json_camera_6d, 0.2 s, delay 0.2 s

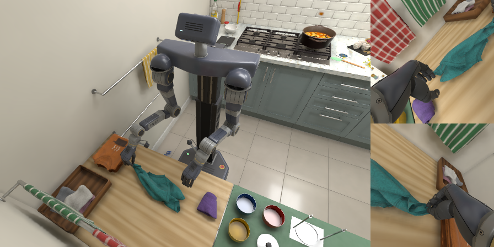R -344 258 1196, 0 72 70, -62 55 -56, 0, tips 15 39 125, 23 50 126, 4 48 125, -13 47 122, -28 49 109. L 19 306 1035, -1 71 71, 72 -49 49, 33, tips 15 -23 124, 21 -70 125, 4 -71 126, -13 -72 122, -28 -74 109. Base. Camera 1899, -6 -66 -75
{"right": {"position": [-0.344, 0.258, 1.196], "rotation": [0.785, 0.431, -0.445, -0.619, 0.550, -0.560], "gripper": 0.000, "thumb": [0.015, 0.039, 0.125], "index": [0.023, 0.050, 0.126], "middle": [0.004, 0.048, 0.125], "ring": [-0.013, 0.047, 0.122], "little": [-0.028, 0.049, 0.109]}, "left": {"position": [0.019, 0.306, 1.035], "rotation": [-0.696, -0.512, 0.504, 0.718, -0.489, 0.495], "gripper": 0.033, "thumb": [0.015, -0.023, 0.124], "index": [0.021, -0.070, 0.125], "middle": [0.004, -0.071, 0.126], "ring": [-0.013, -0.072, 0.122], "little": [-0.028, -0.074, 0.109]}, "base": [0.000, 0.000, 0.000]}

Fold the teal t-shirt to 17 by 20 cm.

{"right": {"position": [-0.344, 0.258, 1.196], "rotation": [0.785, 0.431, -0.444, -0.619, 0.551, -0.560], "gripper": 0.000, "thumb": [0.019, 0.069, 0.111], "index": [0.019, 0.031, 0.117], "middle": [0.005, 0.040, 0.121], "ring": [-0.013, 0.048, 0.122], "little": [-0.028, 0.050, 0.109]}, "left": {"position": [-0.022, 0.327, 1.062], "rotation": [-0.729, -0.488, 0.480, 0.684, -0.545, 0.485], "gripper": 0.034, "thumb": [0.015, -0.022, 0.125], "index": [0.021, -0.071, 0.125], "middle": [0.004, -0.071, 0.126], "ring": [-0.013, -0.072, 0.122], "little": [-0.028, -0.074, 0.109]}, "base": [0.000, 0.000, 0.000]}
